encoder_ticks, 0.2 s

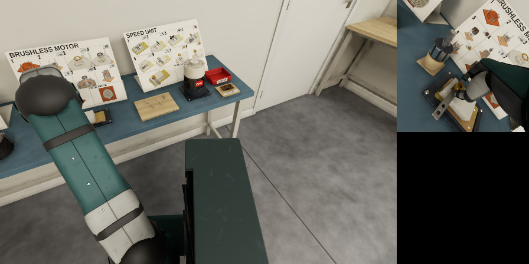R joints 55 39 81 22 0, 470 -549 64, 1 -1 -100, 58 -81 2, 9, tips 14 31 125, 17 64 126, 7 45 69. Torso joints 490. Base. Head -92 48. Camera -63 94 641, -2 -67 -74, -100 4 0
2668,2490,2970,2300,2049,9,14,31,125,17,64,126,7,45,69,490,0,0,2048,1000,2593

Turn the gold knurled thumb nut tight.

2668,2489,2971,2301,2049,8,16,28,125,15,66,126,7,45,68,490,0,0,2048,1002,2594
